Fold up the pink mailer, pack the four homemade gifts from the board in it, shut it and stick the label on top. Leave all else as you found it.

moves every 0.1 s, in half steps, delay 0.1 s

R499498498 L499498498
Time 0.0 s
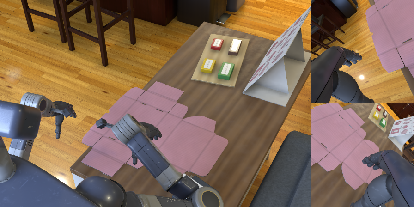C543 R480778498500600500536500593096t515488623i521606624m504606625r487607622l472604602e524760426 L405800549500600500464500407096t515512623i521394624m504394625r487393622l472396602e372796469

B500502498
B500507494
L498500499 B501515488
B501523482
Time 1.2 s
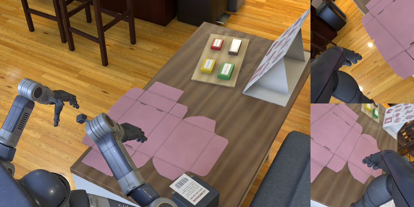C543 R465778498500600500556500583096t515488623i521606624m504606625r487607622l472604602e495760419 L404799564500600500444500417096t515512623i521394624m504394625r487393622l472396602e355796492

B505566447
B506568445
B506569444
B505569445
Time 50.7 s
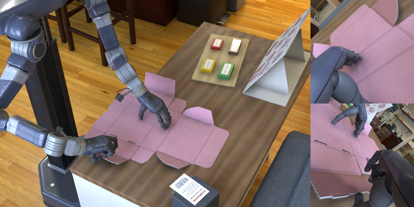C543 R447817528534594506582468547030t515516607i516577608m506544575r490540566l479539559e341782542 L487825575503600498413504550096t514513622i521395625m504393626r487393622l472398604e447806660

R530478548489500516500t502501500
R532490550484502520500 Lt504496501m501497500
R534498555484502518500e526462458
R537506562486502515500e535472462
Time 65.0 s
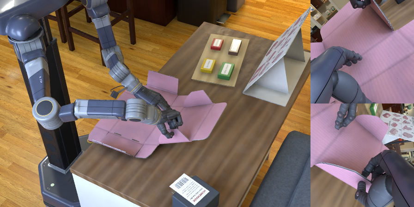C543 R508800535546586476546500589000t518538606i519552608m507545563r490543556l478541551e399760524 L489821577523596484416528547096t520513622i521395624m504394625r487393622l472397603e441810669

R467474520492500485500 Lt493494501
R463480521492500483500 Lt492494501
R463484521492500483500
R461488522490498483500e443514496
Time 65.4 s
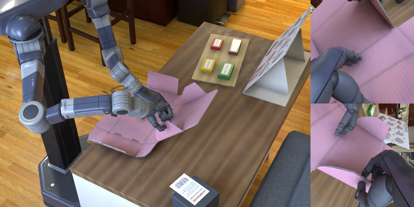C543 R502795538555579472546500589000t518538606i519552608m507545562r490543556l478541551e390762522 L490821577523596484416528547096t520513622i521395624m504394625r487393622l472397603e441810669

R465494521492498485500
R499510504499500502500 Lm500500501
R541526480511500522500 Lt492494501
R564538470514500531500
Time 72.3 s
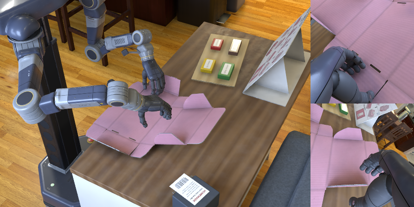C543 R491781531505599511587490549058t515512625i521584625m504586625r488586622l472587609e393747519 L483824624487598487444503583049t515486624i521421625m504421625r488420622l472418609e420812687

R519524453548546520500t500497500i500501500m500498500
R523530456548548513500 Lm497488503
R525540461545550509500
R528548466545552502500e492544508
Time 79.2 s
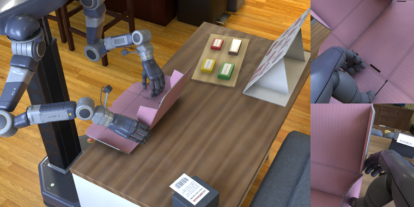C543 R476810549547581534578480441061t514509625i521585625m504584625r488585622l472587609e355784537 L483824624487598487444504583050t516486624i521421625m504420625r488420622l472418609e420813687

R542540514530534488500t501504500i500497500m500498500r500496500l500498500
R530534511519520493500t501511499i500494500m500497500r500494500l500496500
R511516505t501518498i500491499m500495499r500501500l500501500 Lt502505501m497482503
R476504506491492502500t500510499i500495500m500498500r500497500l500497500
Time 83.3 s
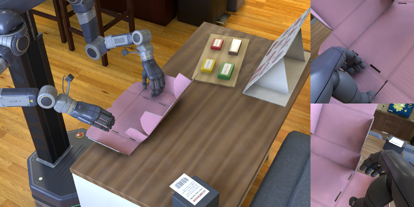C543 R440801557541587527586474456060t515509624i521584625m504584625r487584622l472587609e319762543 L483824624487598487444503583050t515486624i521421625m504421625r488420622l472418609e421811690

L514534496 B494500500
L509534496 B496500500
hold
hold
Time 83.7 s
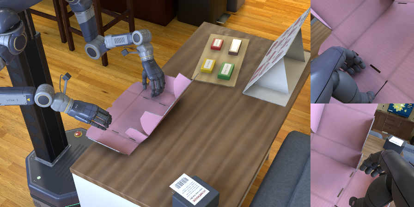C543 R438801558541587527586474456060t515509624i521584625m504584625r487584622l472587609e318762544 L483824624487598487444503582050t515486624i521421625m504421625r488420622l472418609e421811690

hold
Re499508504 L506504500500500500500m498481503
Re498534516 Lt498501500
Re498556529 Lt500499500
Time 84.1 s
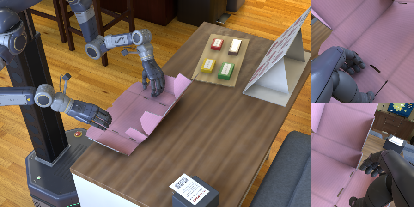C543 R439802558540587527586474456060t515509624i521584625m504584625r487584622l472587609e317766546 L483824623488598487444504582058t514488624i521421625m502408628r488420622l472418609e421811690

Re502566538 Lt501498500m500496501
Re505568541 Lm500499500
Re510568544 Lt501499500m500504500
Re516566546 Lm501507499
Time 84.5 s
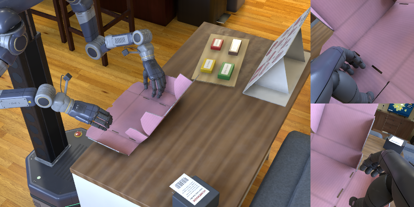C543 R439802558540587527586474456060t515509624i521584625m504584625r488584622l472587609e318777552 L484824623488598486444505582058t514486624i521421625m503406628r488420622l472418609e420811690

Re522564548 L498506501m501508500
Re525562551 Lm501511499
Re530556550 Lt501492499i500504499m501499498r500499500l500498500
Re522536533 Lt502475495i500513498m500503498l500499500
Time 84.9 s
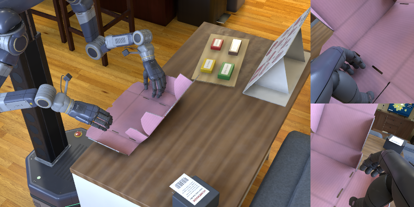C543 R439802558540587527586474456060t515509624i521584625m504584625r488584622l472587609e324794566 L484824623488598486444505583054t515486624i521421625m504412627r488420622l472418609e420811690

Lt503464490i499518497m500506499r500501500
Lt500508501i500495501m500506500r500501500l500501500
Lm500511500
Lm500511500
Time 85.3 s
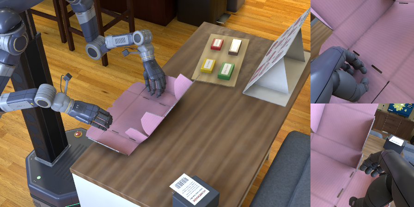C543 R439802558540587527586474456060t515509624i521584625m504584625r488584622l472587609e325795567 L484824623487598487444504583032t516469622i521429625m504414625r488420622l472418609e420811690

Lm500511500
Re511512513 Lt499506500
Re527534537 Lt499505500
Re542546551 Lt499505500m500501500
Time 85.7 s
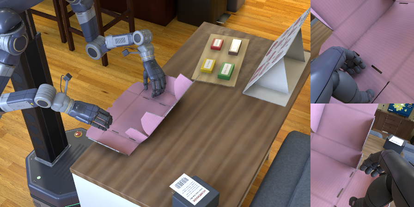C543 R439802558540587527586474456060t515509624i521584625m504584625r488584622l472587609e327799571 L484824623487598487444504583046t515484624i521421625m504425625r488420622l472418609e421811690

Re547544555 Lm499500500
Re549538553 Lm499499500
R499498502e549532549 Lm499498500
Re546524544 Lm500497501
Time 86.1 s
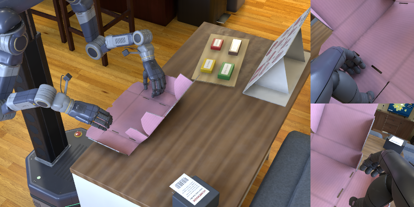C543 R439802558540587527586474456060t515509624i521584625m504584625r488584622l472587609e338808583 L484824623487598487444504583048t515486624i521421625m504425625r488420622l472418609e421811690

Re541518538 Lt500503501m500497501
Re536514533 Lm500496501
Re534512528
Re529508523 Lm500496500
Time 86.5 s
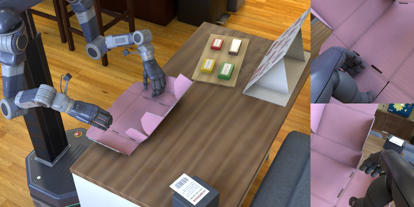C543 R439802558540587527586474456060t515509624i521584625m504584625r488584622l472587609e345811590 L484824623487598487444504583049t515486625i521421625m504423625r488420622l472418609e421811690

Re524506519
Re520504516 Lm501497500
Re519504514
Re517502513 Lt499502500m500501500
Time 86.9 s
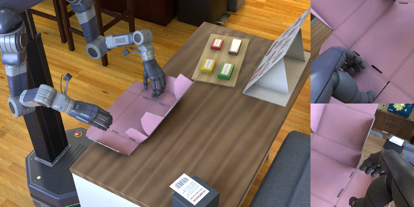C543 R439802558540587527586474456060t515509624i521584625m504584625r488584622l472587609e350812595 L484824623487598487444503582051t515486625i521421625m504419625r488420622l472418609e421811690

hold
Re514502510
hold
Re514502510 Lt499502499m500501500
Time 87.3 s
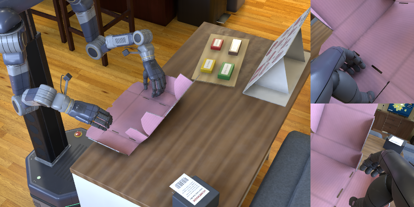C543 R439802557540587527586474456060t515509624i521584625m504584625r488584622l472587609e354812597 L484824623487598487444503583051t515486625i521421625m504420625r488420622l472418609e421811690

R492496506494494492500 L500496500502502501500t500496500i500505500m500505500r500505500l500504500
R478488519479482478500 L506482493504508499500t500495500
R467482522468476466500 L507470481507514498500m500505500l500504500
R464482525465472461500 L502472463508518494500t500494499i500504499
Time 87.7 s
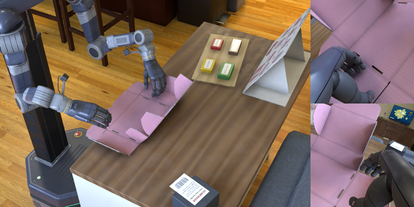C543 R437801559545586524586464464060t515509624i521584625m504584625r488584622l472587609e354813603 L484823623486598489446502584044t515484625i521425625m504424625r488424622l472421609e423810689

R463488529467470462500 L499482446507518491500t501480496i500511498m500505499
R464500533471472461500 L497490435505518489500t500499500i500499500m500501500
R462516541478474459500e485486568 L495494428505518489500t500505501m500499500
R458534553485476456500e484480570 L493494428505520489500
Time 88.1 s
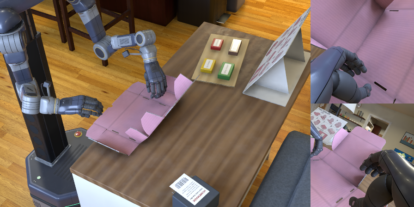C543 R429798566568571516572431497060t515509624i521584625m504584625r488584622l472587609e350810623 L485819610492600497460499592029t515473623i521430625m504427625r488425622l472423610e434805681

R458550563492478454500e489478568 L497498431505518489500
R458564569500480454500e495480557 L502508434504512493500
R469570568503482461500 L507516444502508494500
R489568553502486471500 L509522459
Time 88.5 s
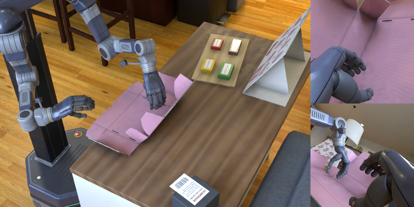C543 R421807578584548523548413509060t515509624i521584625m504584625r488584622l472587609e349807634 L485819596498600502470497595040t515480624i521426625m504426625r488425622l472423610e438801674

R513564535501490482500 L506524477
R532556519500494492500 L502522492
R542542507 L500520500
R544526500 L499520502
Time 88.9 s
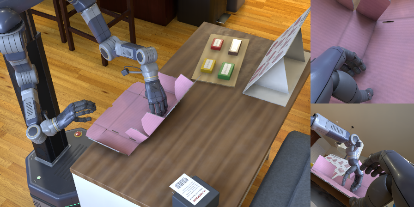C543 R425821587589534529532406511060t515509624i521584625m504584625r488584622l472587609e348807632 L487824589499600502472498596040t515480624i521426625m504426625r488425622l472423609e439800672

R543516495 L499524504
R541510493 L498532506
R535506493 L498538506m500499501
Li500498501
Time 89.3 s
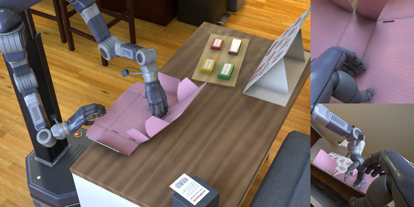C543 R434825586589534529533406511060t515509624i521584625m504584625r488584622l472587609e348809627 L487825589500600500472500596039t515481624i521427625m504426625r488425622l472423610e439800672

hold
R502500499 Li500497501l500500499
Li500496501r500499500
R502492499 Lm500498501
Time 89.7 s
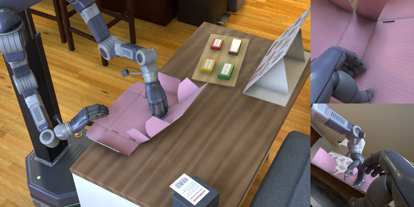C543 R435825586589535529533406511060t515509624i521584625m504584625r488584622l472587609e348809627 L487825589500600500472500596039t515482624i521428625m504427625r488426622l472423609e439800672

R499478498501500502500 Lt500498500i500495501
R499466498500498506500 Lm500497501l500500501
R504462499497496510500
R513456497494494515500 Li500494501
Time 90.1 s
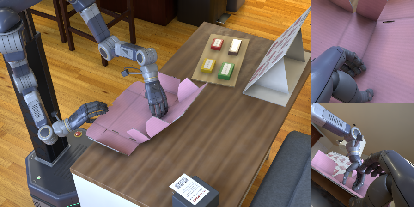C543 R434819586588538530536407512061t516508624i521584625m504584625r488584622l472587609e347809628 L487825589500600500472500596039t515481624i521427625m504426625r488425621l472423609e439800672

R525448491492494521500t499502501 Lt500498501
R538444484492492523500t499505501 Lm500497501
R548452476492492523500 L496538505t499498501i500494501
R554466469490492522500t498510500
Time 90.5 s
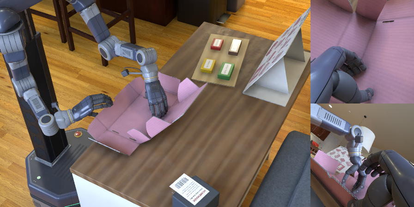C543 R440809584579552532549415520067t516502624i521584625m504584625r488584622l472587609e347810623 L487824589500600500471500596039t516480624i521426625m504425625r488425622l473423610e439800672

R559482467489492524500t497512500 Li500494501
R560498465490492522500t496513500 Lm500498501
R555514468490494520500t496513500
R547526472490494520500t495512500 Lt498501500m500499501
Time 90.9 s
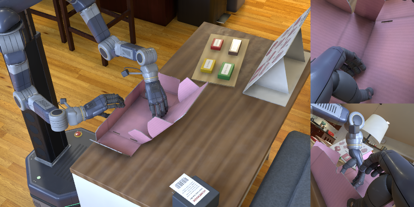C543 R451807577566568532561426529063t518506624i521584625m504584625r488584622l472587609e353813605 L487824589500600500471500596039t516479625i520425625m504425625r488425622l473423610e439800672

R538532475491494516500t494511500
R528528483493496510500 Li501495501
R517520490494498507500t492505499 Lt498502500
R498504499501502498500t493501499 Li501495501
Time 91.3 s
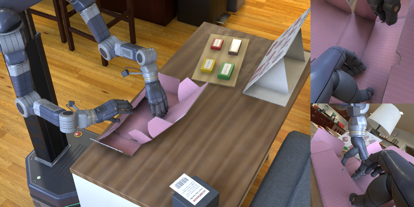C543 R457811573557576531568435536053t518516625i521584625m504584625r488584622l472587609e358812594 L487824589500600500471500596039t516479624i520426625m504425625r488425622l473423610e439800672

R475482514507506483500t492499499
R453472526511508474500t494497500 Lt497502501m500500501
R440480535514510471500t496496500
R438500528506512479500t498496500 Li502494501
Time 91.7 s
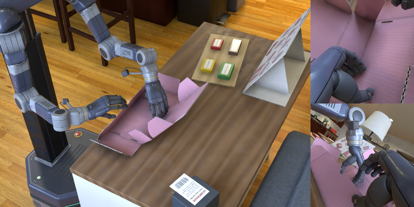C543 R450806577567567532560425529055t511514624i521584625m504584625r488584622l472587609e355813602 L488824589500600499471501596039t516480624i520426626m504425626r488425622l473423610e439800672

R445520503493514496500t500496500 Lt497502500
R452530480481516507500t503497500 Lt497503500
R458530465475520509500t504498500
R459524460473524507500t504499500 Lt496503500m500499500
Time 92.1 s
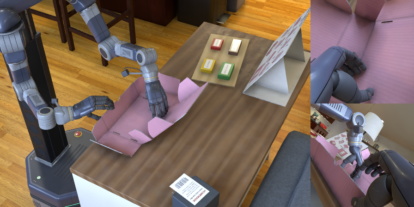C543 R437811575572567514562427528059t513510624i521584625m504584625r488584622l472587609e348811620 L488824589500600499471501596039t516480624i521426626m504426626r488425622l473423610e439800672

R462520456474526505500
R471516463478520504500
R486510482489510503500e506496516
hold
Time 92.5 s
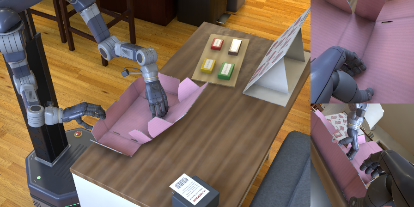C543 R431814567571570494568433529059t515510624i521584625m504584625r488584622l472587609e348809626 L487824589500600499471501596040t516480624i521425626m504425625r488425622l473423610e439800672

Lm501500500
Lt495503501
Lt495504501i501495500
hold
Lm499500500
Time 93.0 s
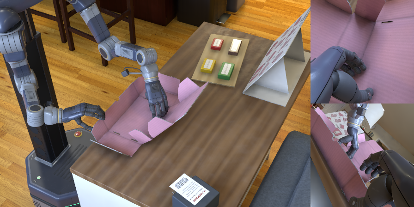C543 R431814567571570493569433529059t515510624i521584625m504584625r488584622l472587609e348809627 L487824589500600500471500596039t515480624i521425625m505425625r488425622l473423610e439800672

R501500498
Li500497501
R502500501
hold
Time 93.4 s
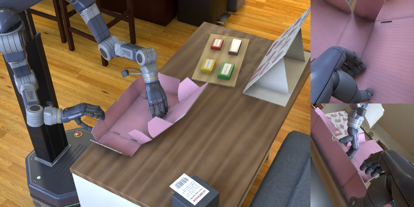C543 R431814567571570493569433529059t515510624i521584625m504584625r488584622l472587609e348809627 L487824589500600500471500596040t514480624i521425625m504426625r488425622l473423610e439800672

R505500497
R517496484500498500500 Lt497505501i501497501
R529492469500494500500
R539488465501484502500 Lt497505500
R548486470505474505500 Li501498500
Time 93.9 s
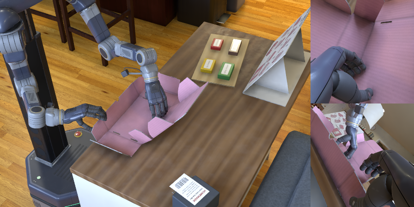C543 R435812563571570496567433532060t515509624i521584625m504584625r488584622l472587609e351812616 L487824589500600500471500596040t515480625i521425626m504426625r488425622l473423610e439800672

R557484481506462508500
R568484496507454510500
R563484520505450512500t498502500
R555486542505450512500
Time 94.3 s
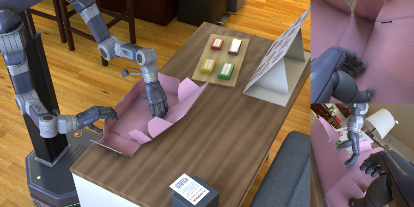C543 R446809560565574517561435546062t516507624i521584625m504584625r488584622l472587609e357812595 L487825588500600500471500596040t514481624i521425625m504426625r488425622l473423610e439800672

R542492557505454512500
R529500568503460511500t499504500 Lt498504501
R514512570503472513500
R500520566503484513500 Lt498503501
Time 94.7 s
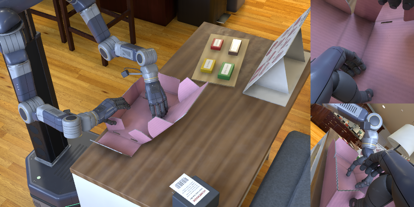C543 R454808573548578540547439563061t514508624i521584625m504584625r488584622l472587609e366808580 L487825588500600500471500596040t515482624i521426625m504426625r488425622l473423610e439800672

R496516545t501502501 Li500498502
R501506513
R504492470499504496500t502501501 Lm501499501
R508478434499508489500
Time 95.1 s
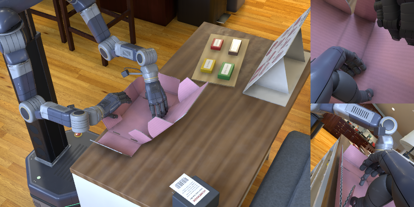C543 R454810582541580544546441566058t514511625i521584625m504584625r488584622l472587609e366808581 L487824588500600499471501596040t515481625i521426626m504426625r488425622l473423610e439800672

R511470424493508494500 Li500497500m500501500
R513466433489506503500t501499499e517474447 Lm499501499
R508456457480508521500t500498499
R502446478471510538500 Lt498503500
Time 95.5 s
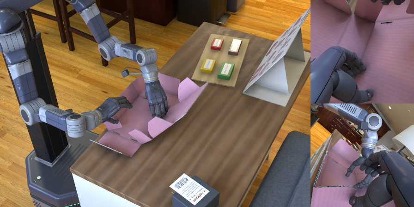C543 R456804567545581538548443567058t515511625i521584625m504584625r488584622l472587609e369804574 L487824588500600499471500596040t515481625i521426626m504426625r488425622l473423610e439800672

R500460492478508527500
R501486498491504510500 Lt499502500
Li500497500
hold
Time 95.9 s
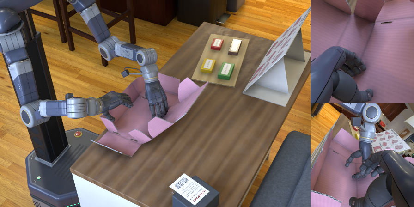C543 R455797564530593523560463571060t515509624i521584625m504584625r488584622l472587609e373799566 L487824588500600500471500596040t515481624i521426625m504426625r488425622l473423610e439800672

Lt499502501
R502500501499502504500t500506500i500495500m500495500r500495500l501494500 L494522515t499512500i500487500m500490500r500491500l500491500
R504498501495504509500 L490490520503498503500t499515500i500484500m501487500r500490500l500492500
R501496502492506512500i500495500r500495500l500495500 L489450524498490506500t500517500i501485500m501487500
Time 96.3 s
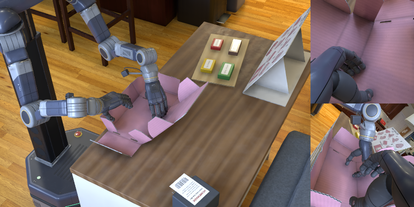C543 R455797563529593522562465570055t515512624i521582625m504582625r488582622l473584609e373799566 L487824590499600501471499596050t514486624i521420625m504421625r488420622l472418610e439800672

R499496504492506514500t500504500i500495500m500495500r500495500l500495500 L490406522492478506500t501503500i500495500m500495500l500497499
R497494503492508514500t500504500i500495500r500495500 L495398532489470511500t501497500i500504500m500501500
R498496501492508514500m500496500l500497500 L509414548487468515500t501495500i500506500l500498500
R499498502494506515500t500504500m500499500 L530440571490470520500
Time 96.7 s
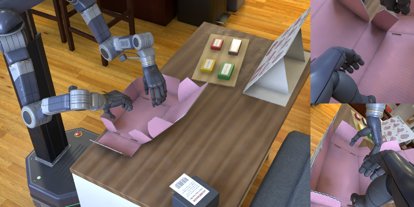C543 R455796563519597514569476568044t515517624i521576625m504576625r488576622l473578609e375797564 L486806595493600494455502589065t514493624i521412625m504414625r488415622l473414609e440800672

R501498502494506515500t501513498i500494499m500497499 L549470593492476523500
R514510518491518516500t500502500i500499500m500499500 L560490598491484525500t500499500
R532530548489536518500t500509499i500495500m500497500 L565498589488490522500
R542554559489542516500t499494501i500503501m500501501 L569498557489496518500
